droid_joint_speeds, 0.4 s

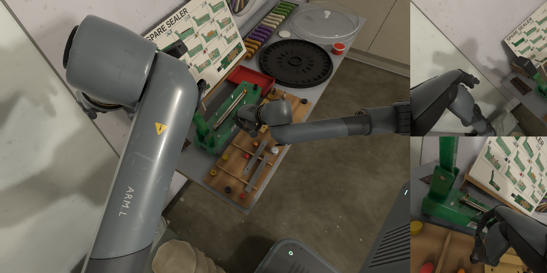R joints 13 41 -42 106 2 -68 67, 556 -200 909, 4 -1 -100, 98 -21 5, 3, tips 17 31 107, 25 57 109, 6 44 67, -13 41 58. L joints 66 64 -36 118 65 -96 59, 583 168 1312, 0 0 -100, -100 0 0, 96, tips 17 13 122, 29 -106 123, 6 -107 125, -18 -107 121. Torso joints 782. Base. Camera 268 260 1660, 41 -37 -83, -74 -67 -7

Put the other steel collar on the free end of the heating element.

[0.18, 0.30, 0.24, -0.16, 0.58, 0.27, -0.43, 1.00, 0.000, 0.000, 0.000, 0.000, 0.000, 0.000, 0.000, 0.000, 0.000, 0.000, 0.000, 0.000, 0.00, 0.01, 0.01, 0.00, 0.01, 0.00, 0.00, 0.00, 0.000, 0.000, 0.000, 0.000, 0.000, 0.000, 0.000, 0.000, 0.000, 0.000, 0.000, 0.000, -0.003, 0.000, 0.000, 0.000]
